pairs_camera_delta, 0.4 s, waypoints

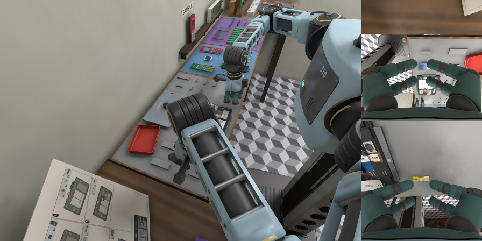R 242 -83 855, 18 72 67, 47 -66 58, 25, tips 19 -21 109, 19 20 109, -19 21 109, -19 -20 109. L 41 120 509, 11 58 80, -91 -27 32, 16, tips 19 16 109, 19 -16 109, -19 -16 109, -19 15 109. Base. Camera 586, -5 -68 -73

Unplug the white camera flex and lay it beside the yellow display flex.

R: position x=-45 y=+7 z=-36 rotation rx=+0.1 ry=+1.6 rz=+2.2 thumb thumb_x=+0 thumb_y=+0 thumb_z=+0 index index_x=+0 index_y=+0 index_z=+0 middle middle_x=+0 middle_y=+0 middle_z=+0 ring ring_x=+0 ring_y=-1 ring_z=+0 | L: position x=+0 y=+0 z=+0 rotation rx=+0.0 ry=+0.0 rz=+0.1 grip=+1 thumb thumb_x=+0 thumb_y=+0 thumb_z=+0 index index_x=+0 index_y=+0 index_z=+0 middle middle_x=+0 middle_y=+0 middle_z=+0 ring ring_x=+0 ring_y=+0 ring_z=+0 | base forward=+0 left=+0 turn_left=+0.0
